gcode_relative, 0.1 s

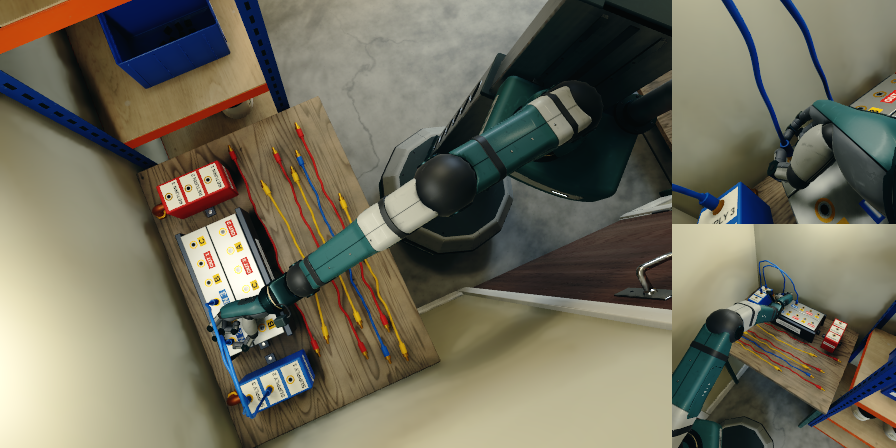R 771 -426 127, 93 9 -36, 9 -100 -2, 8, tips 18 31 105, 19 61 107, 7 45 62. Base. Camera 522 -269 1032, -11 -6 -99, -42 91 -1

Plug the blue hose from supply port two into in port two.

G91 G1 X-0.7 Y-0.3 Z2.8 A0.0 B0.0 C0.0 S7.9
M100 (thumb) -1.1 -0.7 1.1
M100 (middle) 0.0 0.0 3.0
